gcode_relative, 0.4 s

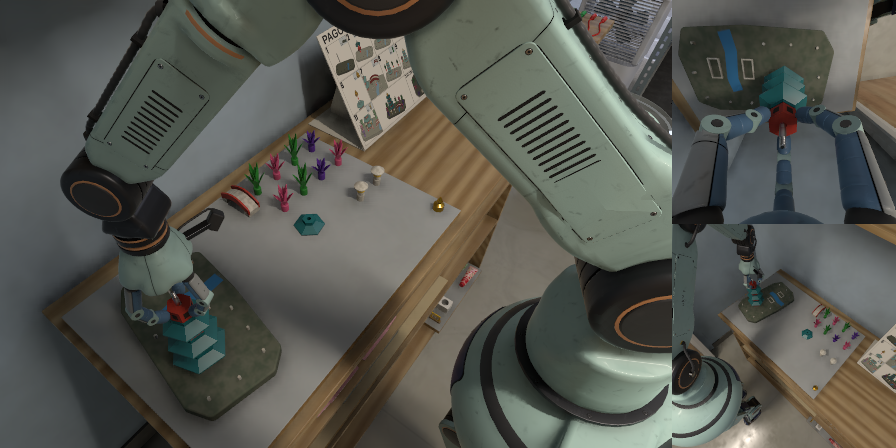R 463 241 952, 0 0 -100, -77 64 0, 33, tips 0 -26 146, 21 12 146, -20 12 147. Base. Camera 73 374 1516, 40 -52 -75, -79 -61 0

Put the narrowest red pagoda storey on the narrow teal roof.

G91 G1 X0.0 Y0.0 Z0.0 A0.0 B0.0 C0.0 S41.9
M100 (thumb) 0.0 -6.9 1.0
M100 (index) 5.3 3.1 1.1
M100 (middle) -5.2 3.1 1.1
